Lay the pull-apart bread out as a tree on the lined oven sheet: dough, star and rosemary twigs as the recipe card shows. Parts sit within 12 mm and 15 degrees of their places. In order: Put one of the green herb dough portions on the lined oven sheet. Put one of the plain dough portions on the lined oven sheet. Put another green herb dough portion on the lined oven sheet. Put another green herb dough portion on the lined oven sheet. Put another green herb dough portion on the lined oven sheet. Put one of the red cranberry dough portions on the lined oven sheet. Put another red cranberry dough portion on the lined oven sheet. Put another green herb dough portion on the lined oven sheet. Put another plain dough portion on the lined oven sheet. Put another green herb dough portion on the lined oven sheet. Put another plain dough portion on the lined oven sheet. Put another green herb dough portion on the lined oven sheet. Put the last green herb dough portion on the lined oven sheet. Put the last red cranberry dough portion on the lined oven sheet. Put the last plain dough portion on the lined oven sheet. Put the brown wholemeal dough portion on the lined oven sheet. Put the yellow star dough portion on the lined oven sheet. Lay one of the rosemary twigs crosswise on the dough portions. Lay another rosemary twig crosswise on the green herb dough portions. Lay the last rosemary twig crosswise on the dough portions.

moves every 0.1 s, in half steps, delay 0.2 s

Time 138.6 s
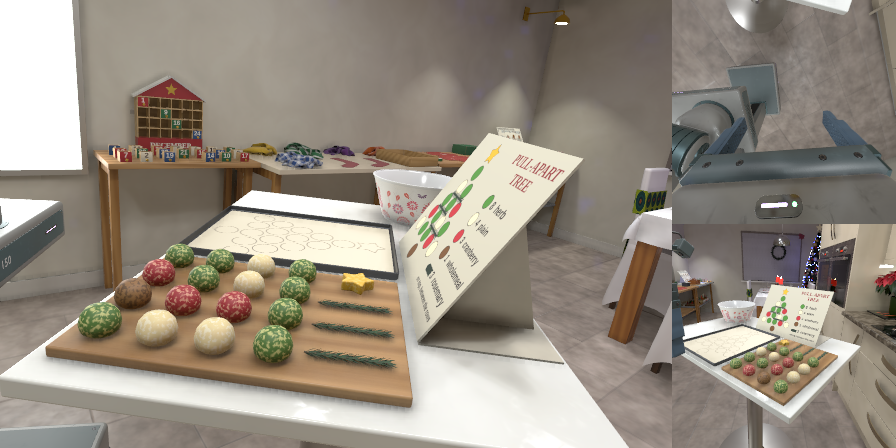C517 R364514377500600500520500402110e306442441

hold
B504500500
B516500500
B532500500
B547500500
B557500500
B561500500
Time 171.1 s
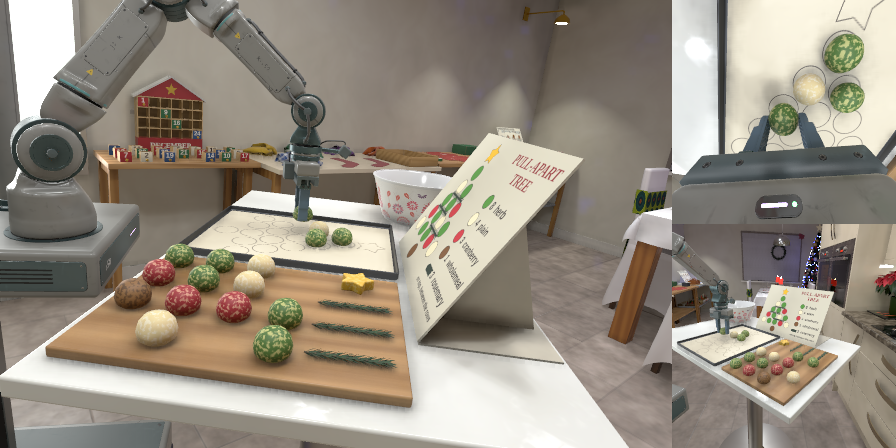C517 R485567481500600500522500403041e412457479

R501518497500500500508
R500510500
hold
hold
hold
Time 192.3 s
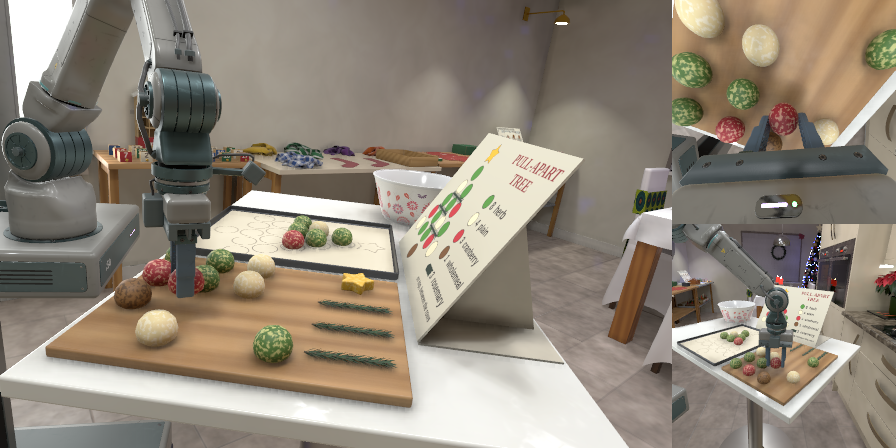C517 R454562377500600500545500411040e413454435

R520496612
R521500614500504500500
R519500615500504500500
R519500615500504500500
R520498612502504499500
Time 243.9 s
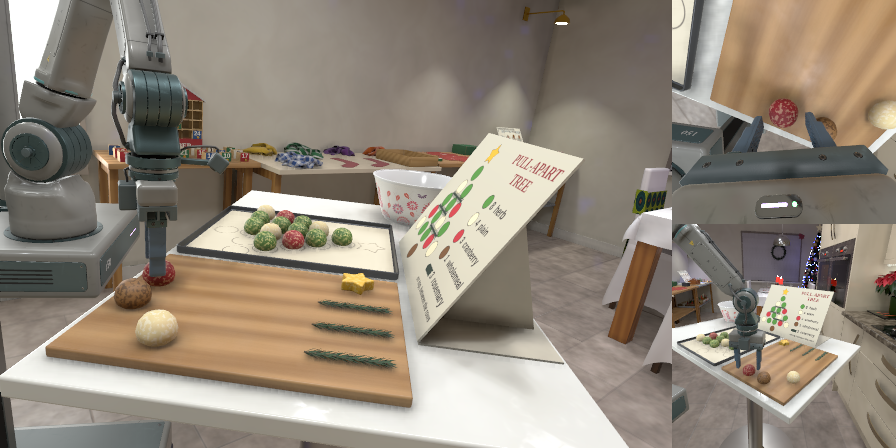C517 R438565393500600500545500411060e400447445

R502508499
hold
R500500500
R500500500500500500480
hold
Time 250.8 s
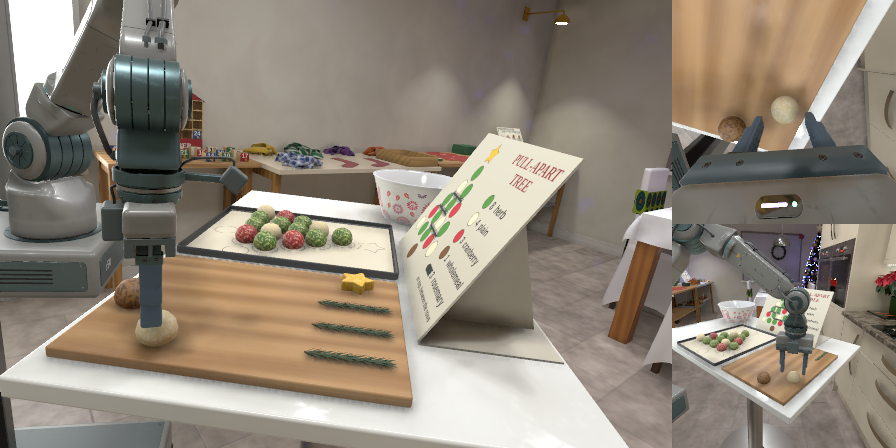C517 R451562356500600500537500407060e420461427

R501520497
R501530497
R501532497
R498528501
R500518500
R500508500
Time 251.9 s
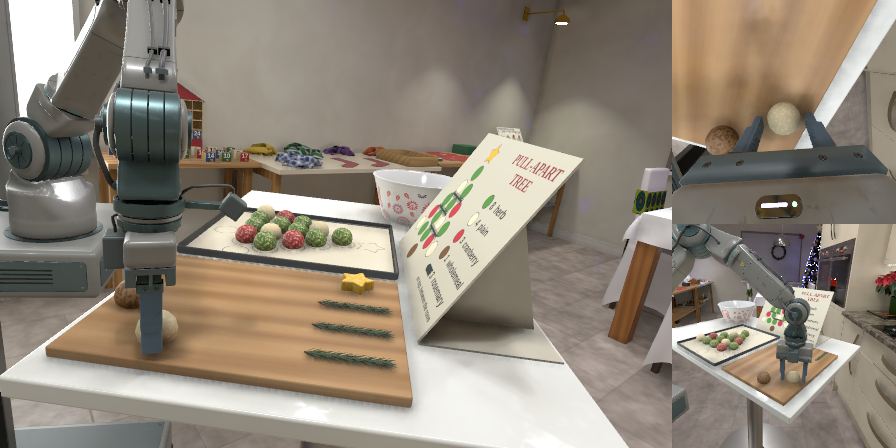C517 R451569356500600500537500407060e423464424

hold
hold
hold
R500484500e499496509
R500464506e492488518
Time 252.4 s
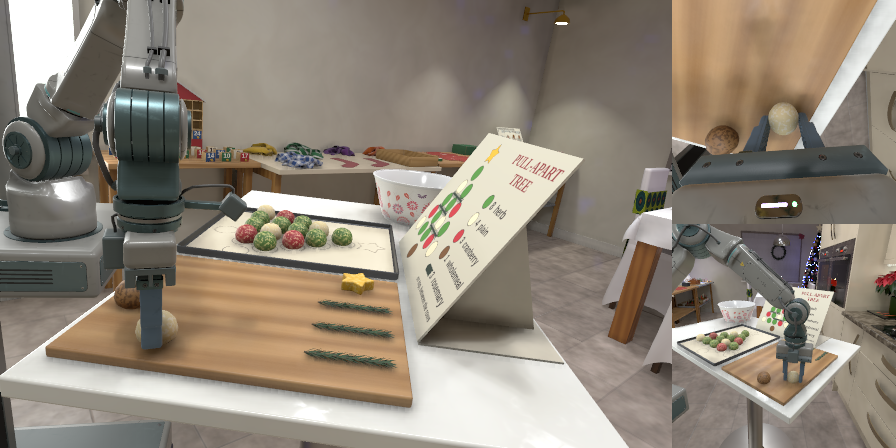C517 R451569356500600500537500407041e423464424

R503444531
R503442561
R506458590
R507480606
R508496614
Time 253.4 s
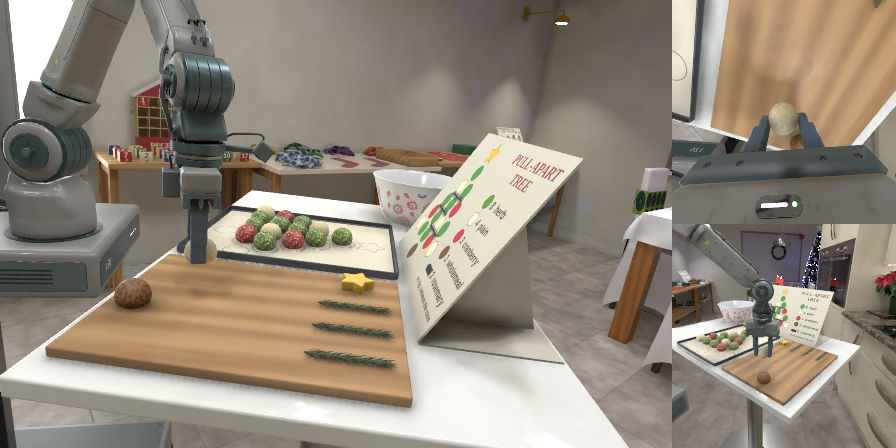C517 R454558392500600500537500407040e407450446

R507500617e456484531
R508500614e461486527
R508500612e466490523
R507502606e474492522
R506510590
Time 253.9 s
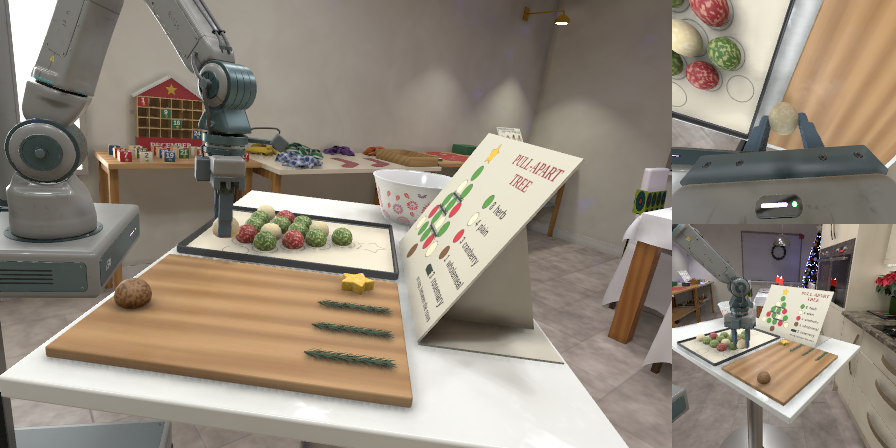C517 R456558422500600500537500407040e396445455

R504520567
R502526540
R501524519
R500514504
hold
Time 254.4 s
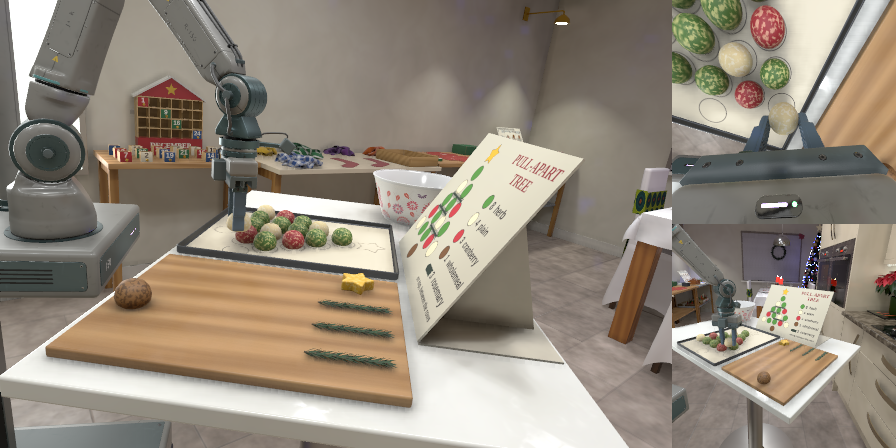C517 R457562439500600500537500407040e394445460

R500500500
hold
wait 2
R500512500
R500526500
R500536500
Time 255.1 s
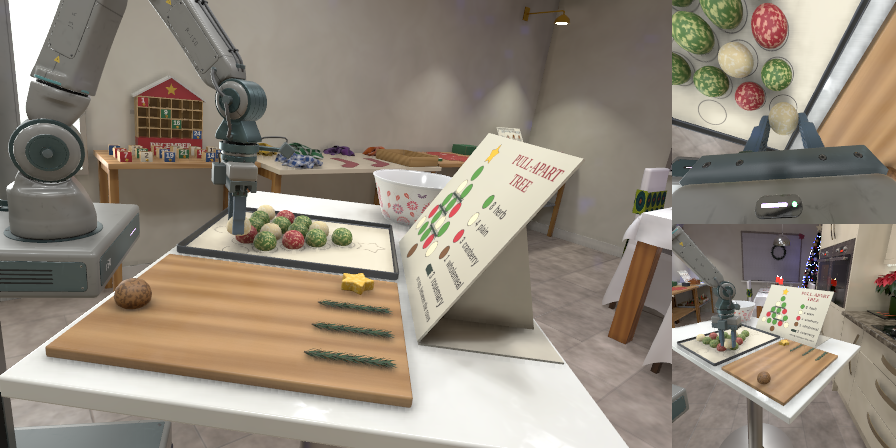C517 R457563440500600500537500407040e396446461

R500534500
R498528501
R500520500499500498508
hold
hold
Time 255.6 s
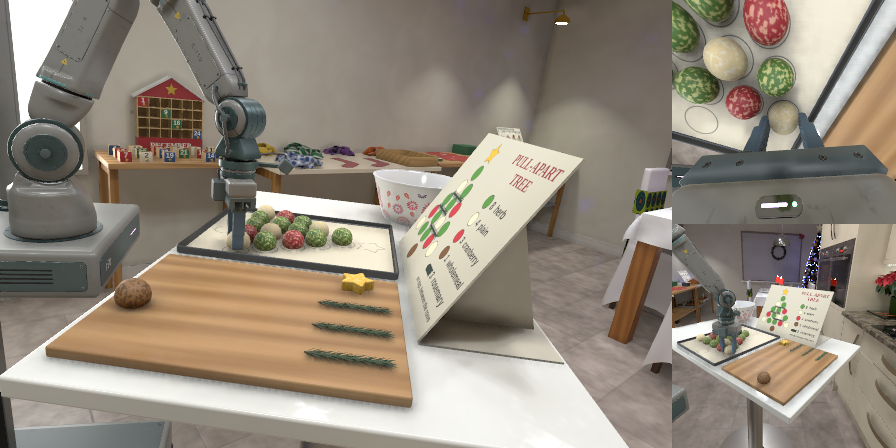C517 R457571440500600500537500407040e402448463

hold
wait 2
R500482500
R499462496
R494436485
R488426468500500500512
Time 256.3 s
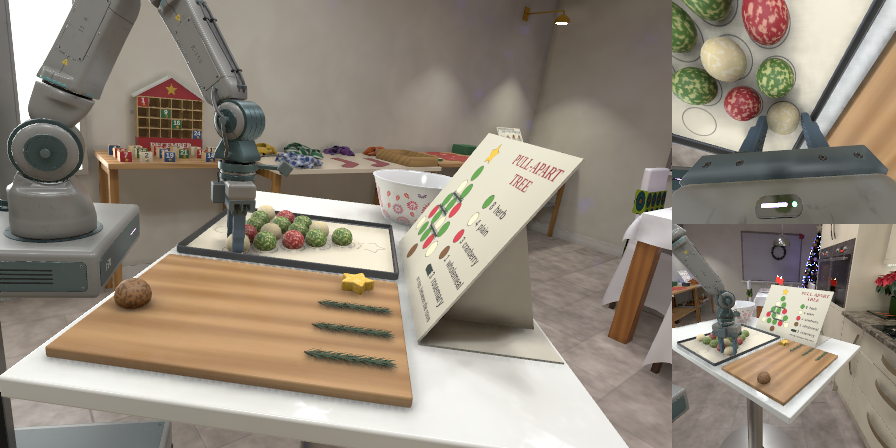C517 R457571440500600500537500407048e401448463

R480444435
R472472408
R466494391
R465498389
R463500390
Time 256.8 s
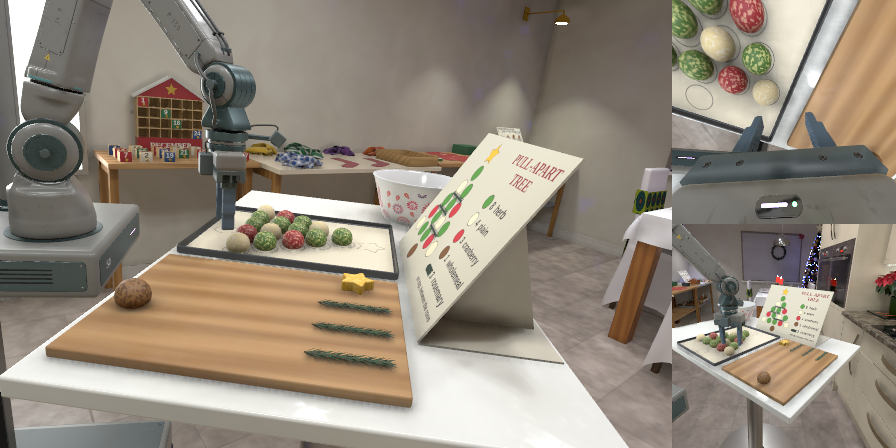C517 R453558428501600500537500407060e390444455

R466500391e527508481
R466500391
R466500391
R467502393
R467502399
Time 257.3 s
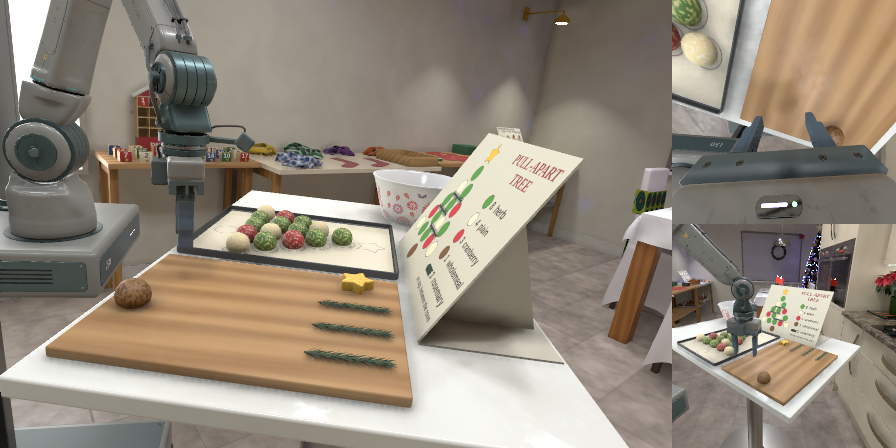C517 R444557400501600500537500407060e395445449

R473508416501500502500
R478514434
R489520459
R496520482
R499514496
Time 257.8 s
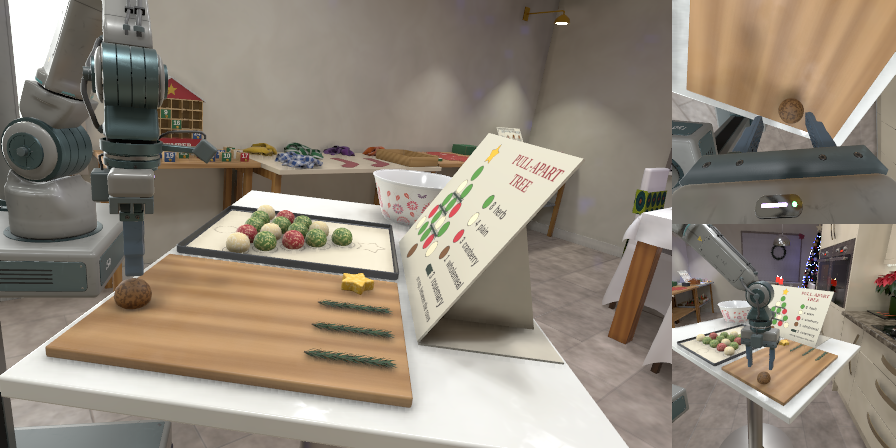C517 R436559377500600501537501407060e404449440

hold
hold
hold
R501510502
R501522502
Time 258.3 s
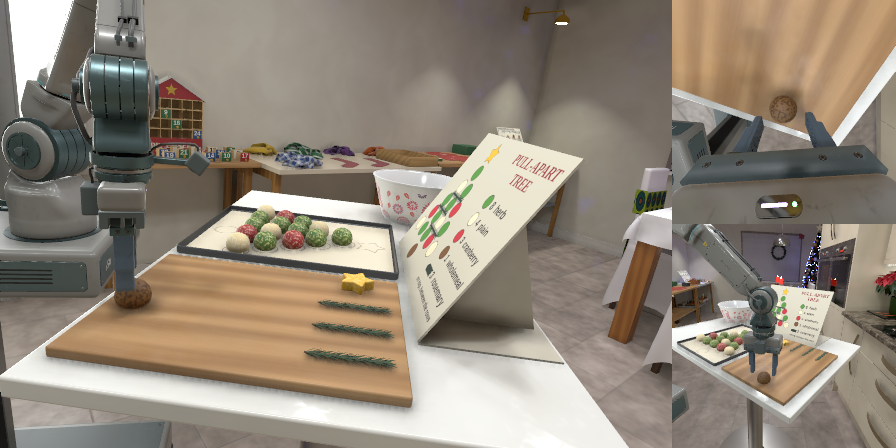C517 R436562375500600500537500407060e406450438

R501532502
R501532502
R500526500
R500520500
hold
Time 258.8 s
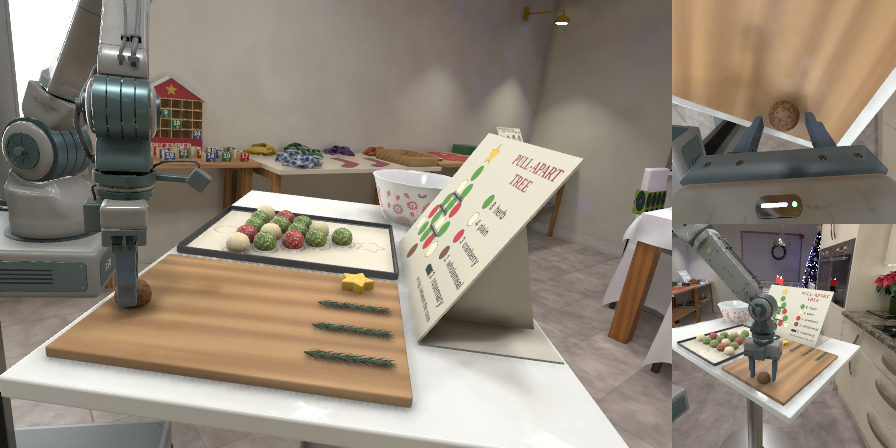C517 R436568375500600500537500407060e409452437

hold
hold
R500500500500500500480
Re507502506
R500502500
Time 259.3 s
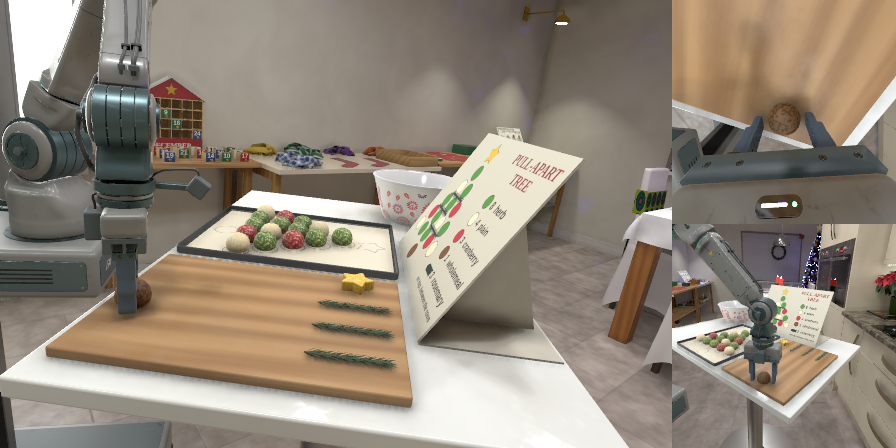C517 R436570375500600500537500407055e411453436

hold
hold
hold
R500484500
R500464506
R502444529
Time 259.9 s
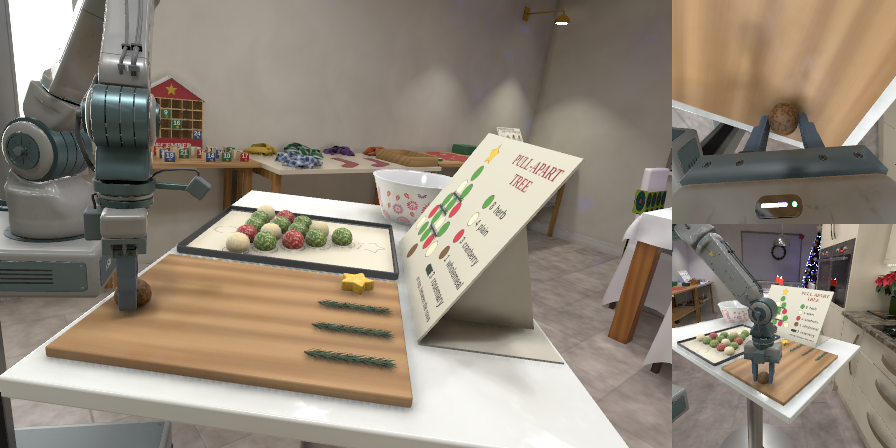C517 R436570375500600500537500407041e412453436

R504440558
R509456586
R509480605
R510496614500500500500
R511500615
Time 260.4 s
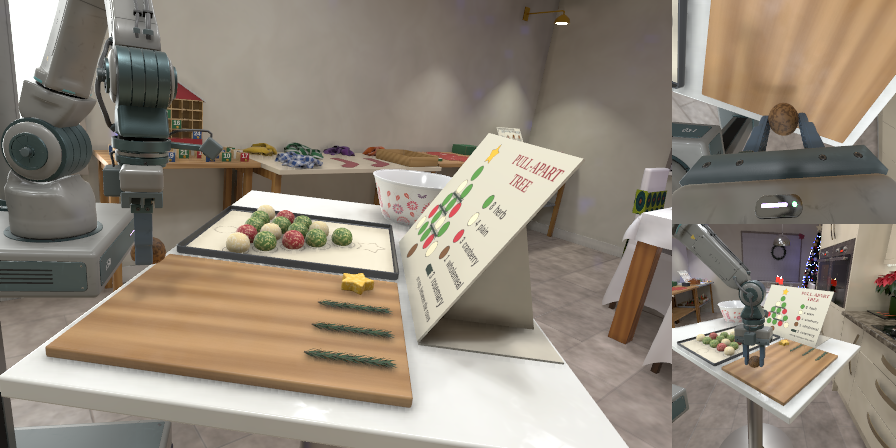C517 R437558388500600500537500407041e399446444

R511500615
R511500615
R509498616
R509498616
R511500615
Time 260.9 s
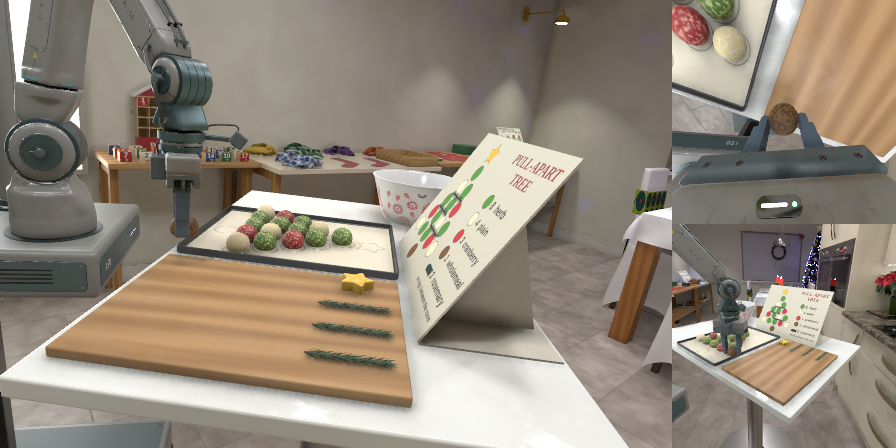C517 R440558417500600500537500407041e384442450

R511500615
R511500615
R509500616
R509502612
R509504605
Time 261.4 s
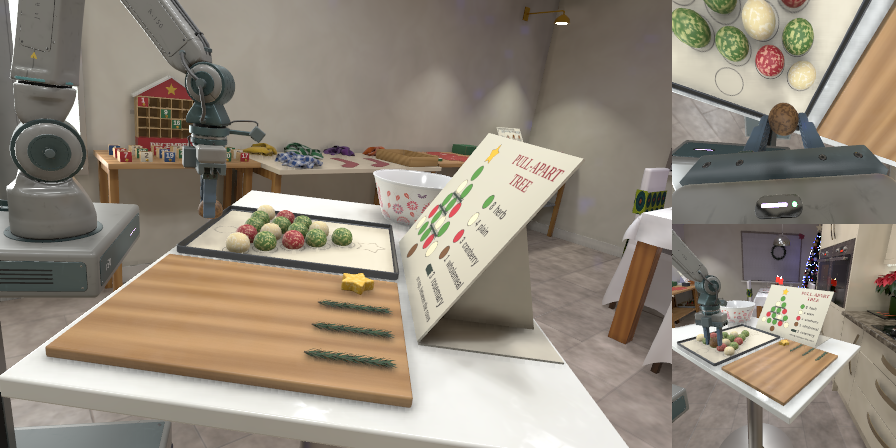C517 R443558446500600500537500407041e377441451

R509512588
R506520568
R504526539
R502524516
R501516502
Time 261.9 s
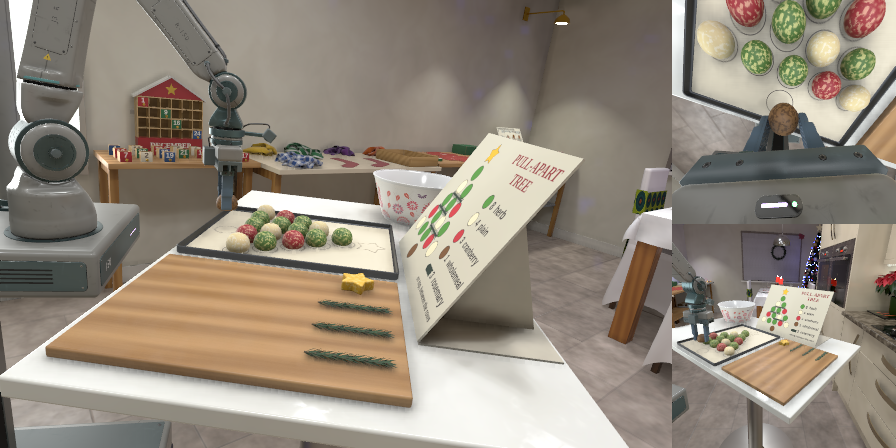C517 R445561469500600500537500407041e381442458

hold
hold
hold
R500500500
R500506500
R498520501
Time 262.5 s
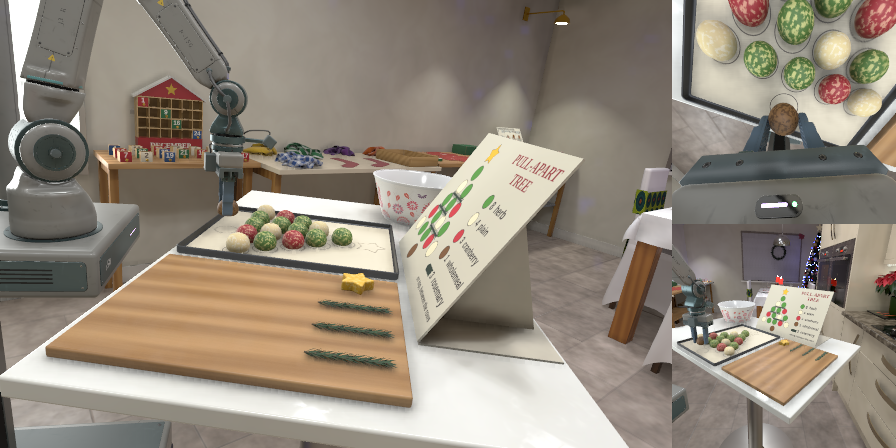C517 R445564470500600500537500407041e384442461

R497530499
R499534498
R500530500
R500524500499500498500
R500514500499500498508e507504514
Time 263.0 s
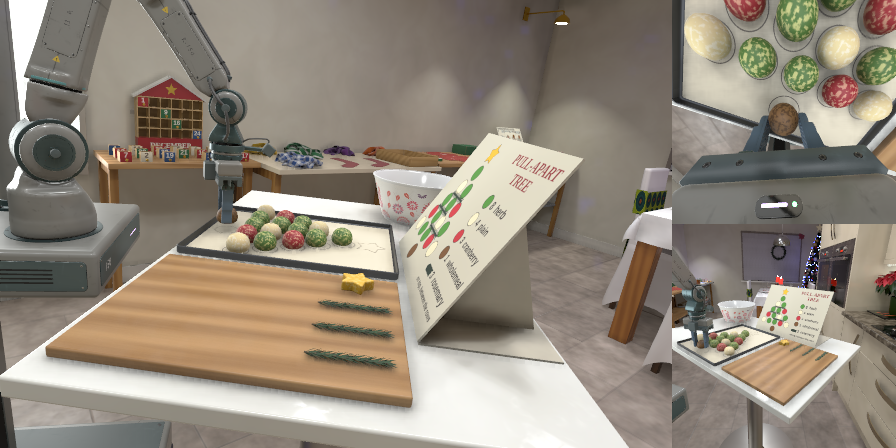C517 R445569470500600500537500407041e388444463

hold
hold
hold
hold
hold
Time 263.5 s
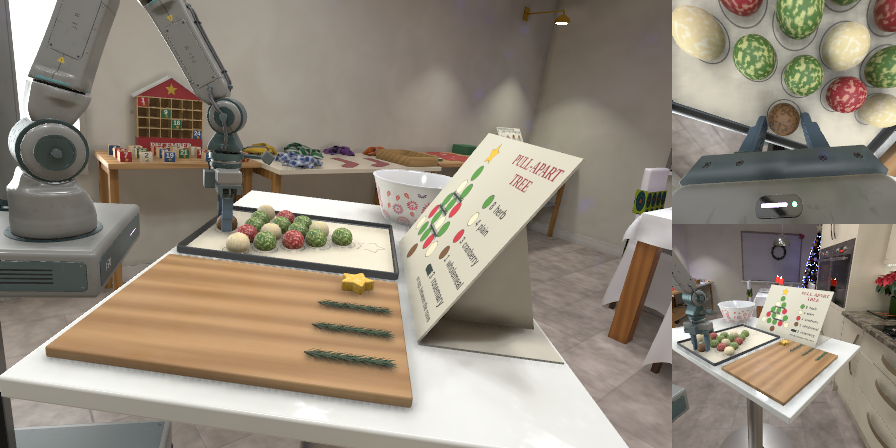C517 R445572470500600500537500407049e390445466

R500482500
R501462497
R514440486500504500500
R531434469500508500505
R555452448500510500500
R570478429501512502500
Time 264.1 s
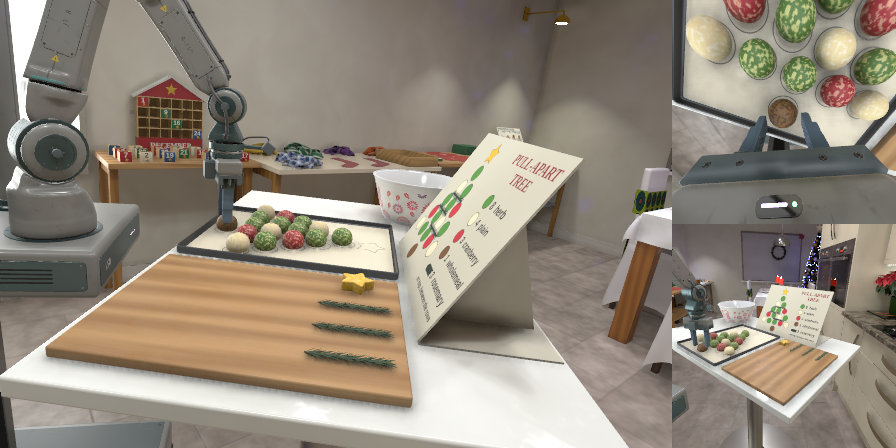C517 R445566469500600500537500407049e386443462

R582496421501516502500
R583500420500518500500
R583500418499520498500
R581500419499520498500
R583500418500522500500
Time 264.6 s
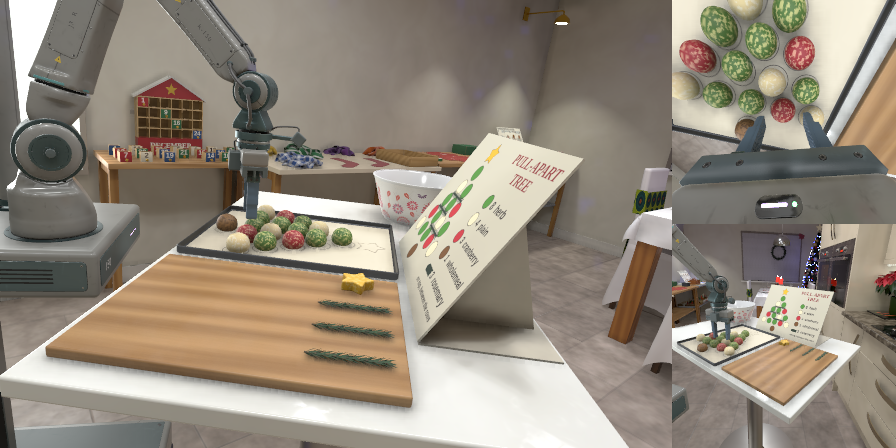C517 R463559452500600500525501403054e395445463

R583500420500522500500e581540500
R582502421500522500500
R582502421497520499500
R581500419499520498500
R581500419499518498500
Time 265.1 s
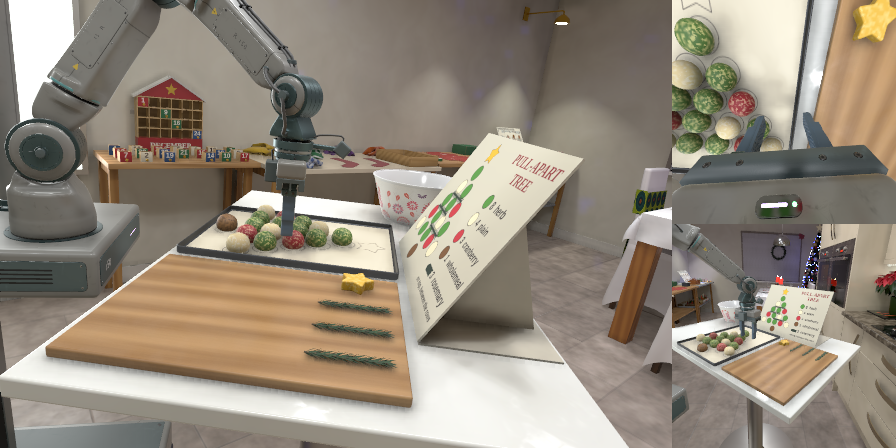C517 R483559432500600501507501400054e415455463

R580502421500516500500
R575504427500514500500
R564508438499512498500
R548514452499508498500
R529520474
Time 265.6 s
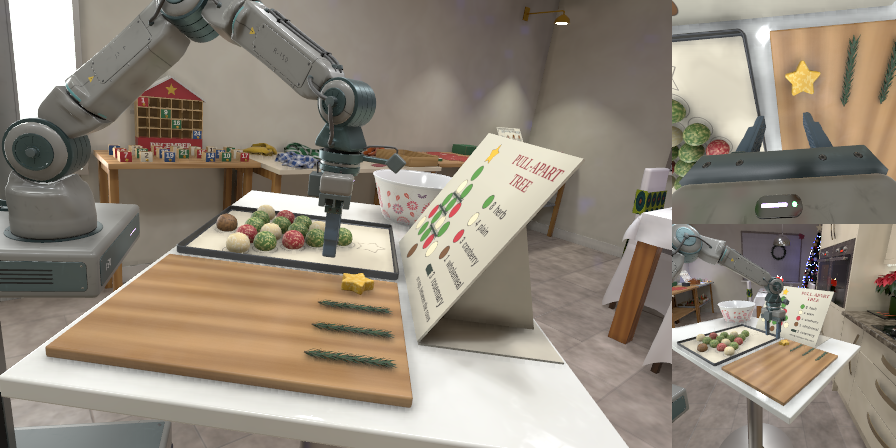C517 R503559411499600500491500400054e434469454

R513522489
R503514497
hold
hold
hold
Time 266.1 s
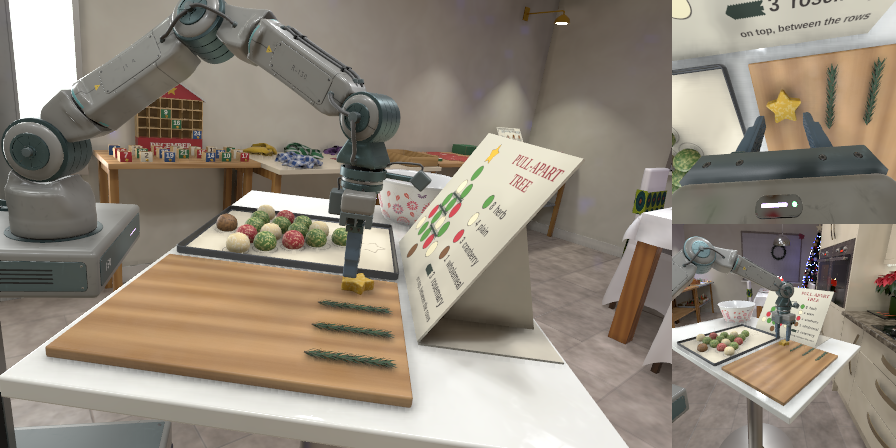C517 R510563405500600500488500401054e440476449

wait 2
R500514500500498500500
R499528498500494500500
R499534498
R500526500e510512505
R501516502
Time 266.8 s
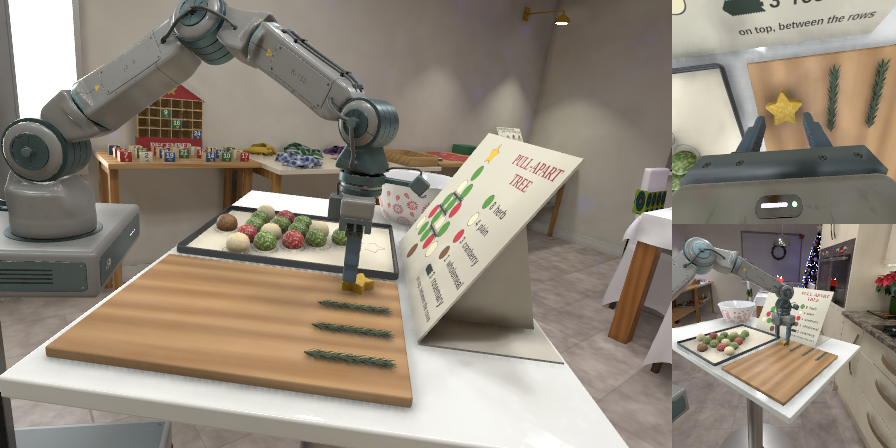C517 R510566405500600500490500401054e441477449

R501506502
hold
R499498498500500500479
hold
R500502500
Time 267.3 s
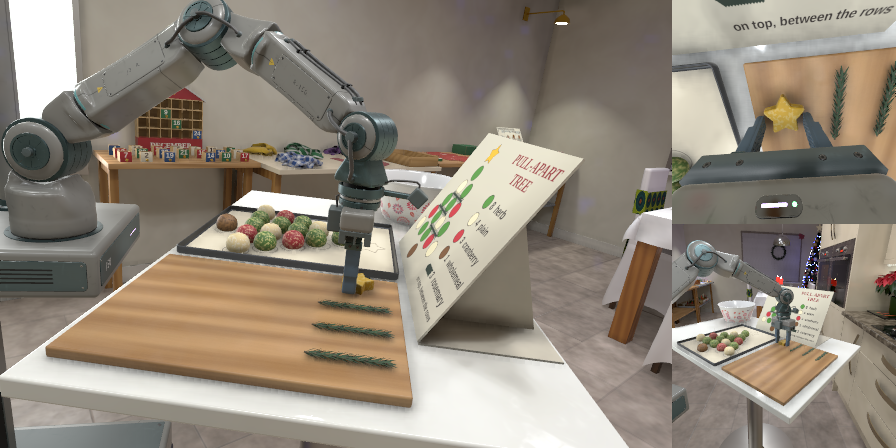C517 R510570405500600500491500400054e442478450

hold
hold
hold
R501486502
R501468508
R506454534
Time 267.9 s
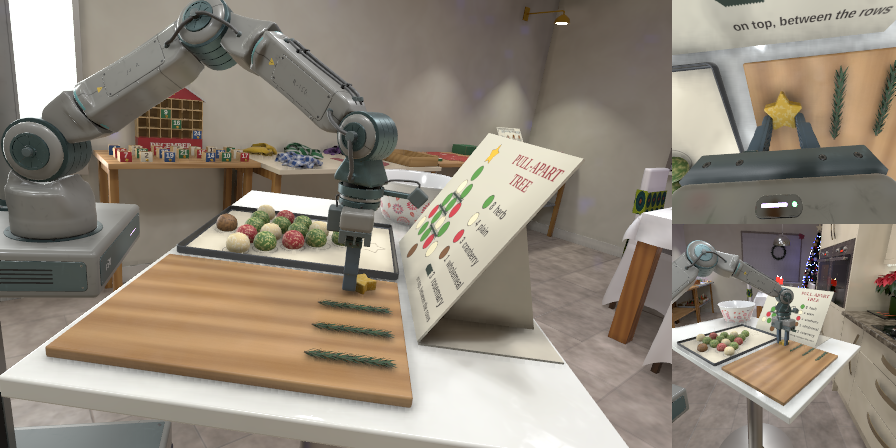C517 R510570405500600500491500400033e442478450

R509456565
R515470593
R517486603
R518498606500498500500
R519500608
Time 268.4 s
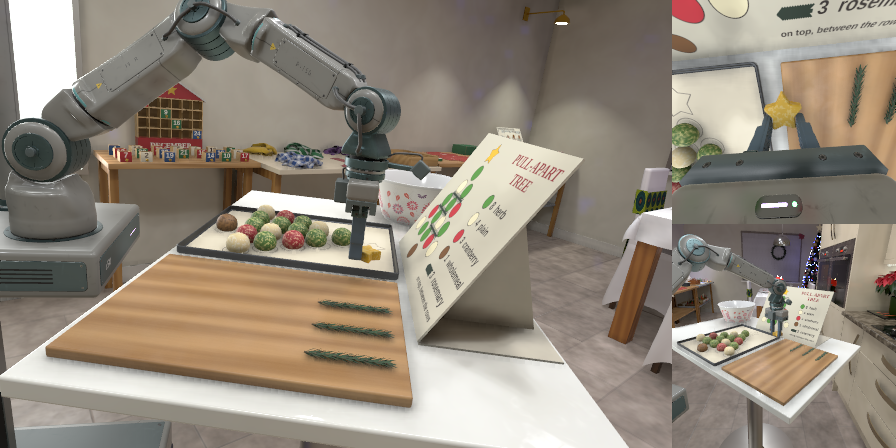C517 R513561418500600500491500400033e439474455

R517500609
R517500609e496510553
R517500603e498512552
R516500596e498514546
R513504581
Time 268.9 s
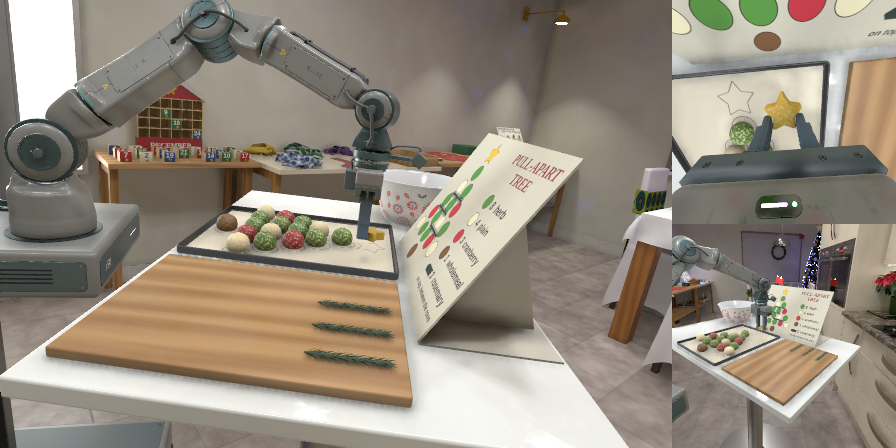C517 R517561446500600500491500400033e437474468

R510508567
R508510544
R505512526
R502510510
hold
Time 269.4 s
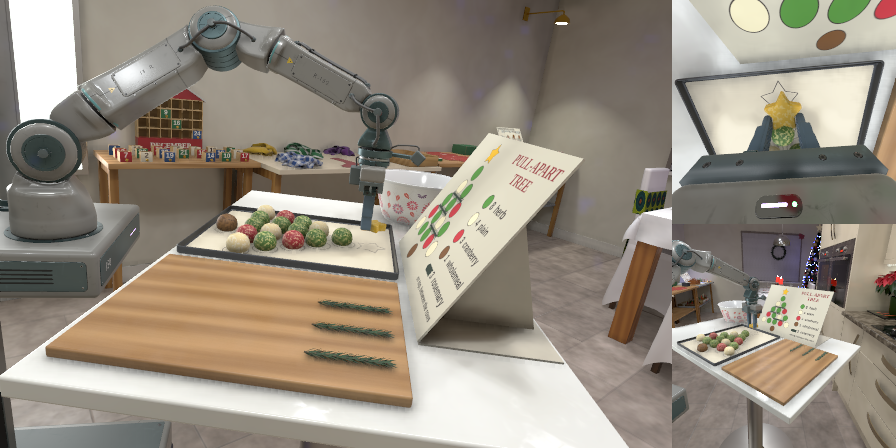C517 R520562463500600500491500400033e437478477

hold
hold
hold
R502512499
R503526501
R503536501
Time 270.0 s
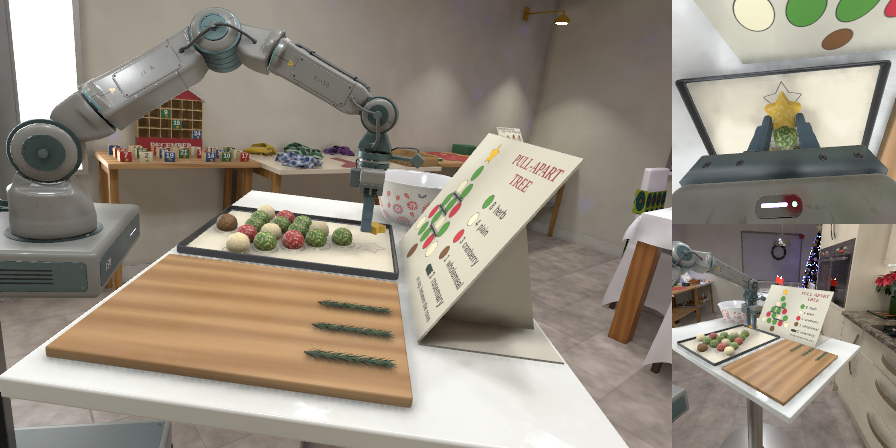C517 R520563463500600500492500400033e437478477

R500534500
R499528498
R500520500500500500517
hold
R500502500
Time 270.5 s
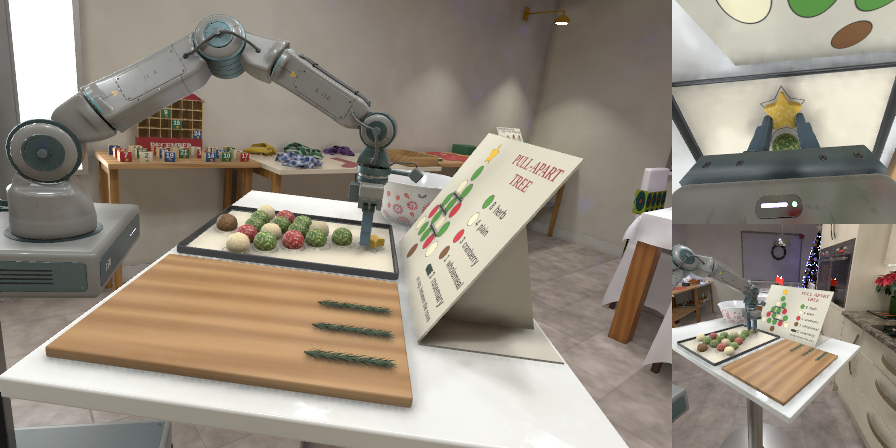C517 R521571464500600500492500400036e440481478

hold
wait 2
R499482498
R499462496
R497438482
R496432461500500500481
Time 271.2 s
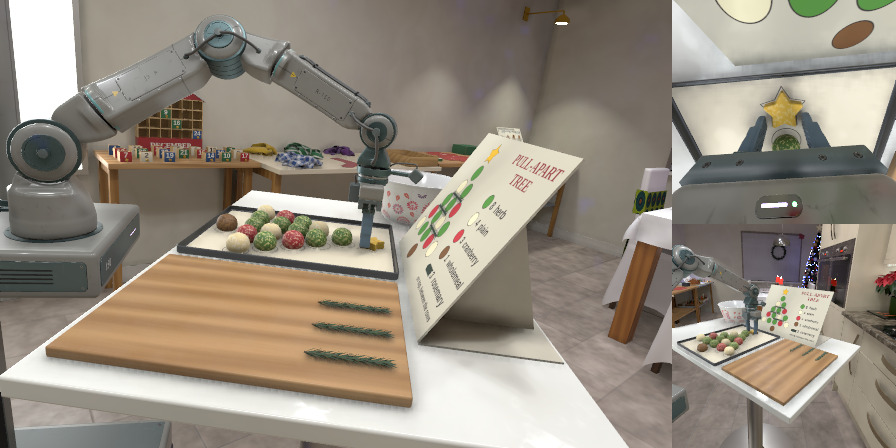C517 R521570463500600500492500400050e440481477

R494448427
R489474402500498500500
R486494388e505490456
R488500387
R488502387
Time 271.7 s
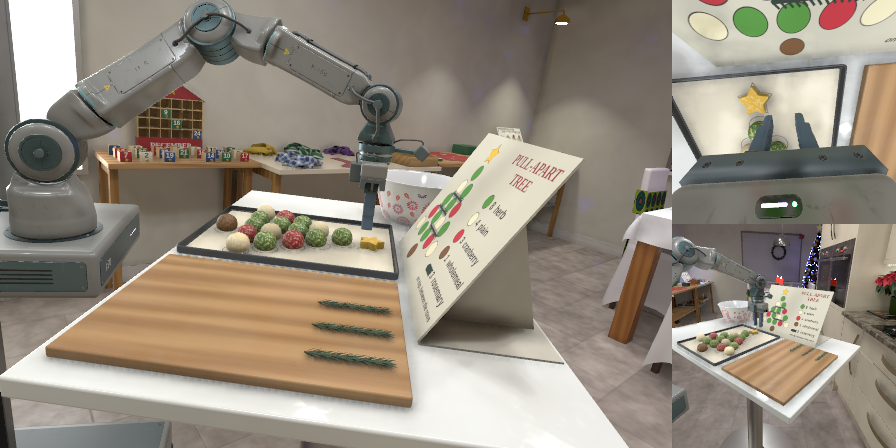C517 R519558448500600500492500400031e437475470

R488500387
R487498385500498500500
R488500387
R487502385
R488502387
